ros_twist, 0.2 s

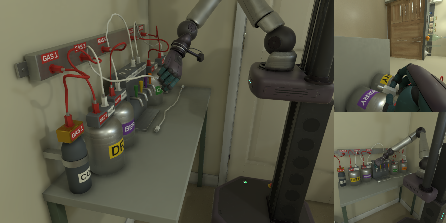R 479 263 212, 63 18 -76, -44 88 -15, 3, tips 17 34 106, 18 58 108, 6 45 63, -10 43 56, -22 41 51. Base. Camera 250 1084 508, 22 -88 -41, -97 -24 0

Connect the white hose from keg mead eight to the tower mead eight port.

twist: {linear: {x: 0.002, y: -0.016, z: 0.199}, angular: {x: 0.13, y: -0.36, z: -0.44}}
gripper: {position: 0.000}
thumb: {thumb_x: 0.000, thumb_y: 0.000, thumb_z: 0.000}
index: {index_x: 0.000, index_y: 0.000, index_z: 0.000}
middle: {middle_x: 0.000, middle_y: 0.000, middle_z: 0.000}
ring: {ring_x: 0.000, ring_y: 0.000, ring_z: 0.000}
little: {little_x: 0.000, little_y: 0.000, little_z: 0.000}
cmd_vel: {linear: {x: 0.000, y: 0.000}, angular: {z: 0.00}}
